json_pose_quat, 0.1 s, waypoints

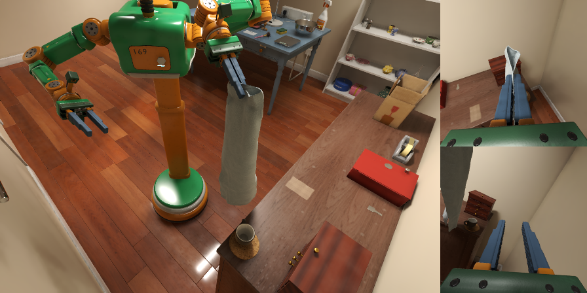R 463 -91 1146, 71 71 -5, 67 -65 35, 30. L 464 284 1271, 79 38 -49, 44 -90 0, 3. Camera 908 200 1554, -69 6 -72, 4 100 5
{"right": {"position": [0.463, -0.091, 1.146], "rotation": [0.147, -0.608, -0.392, -0.675], "gripper": 0.030}, "left": {"position": [0.464, 0.284, 1.271], "rotation": [0.112, -0.840, -0.195, -0.494], "gripper": 0.003}}

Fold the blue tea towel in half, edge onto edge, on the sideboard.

{"right": {"position": [0.463, -0.091, 1.147]}, "left": {"position": [0.475, 0.321, 1.277], "rotation": [0.144, -0.824, -0.243, -0.492], "gripper": 0.000}}
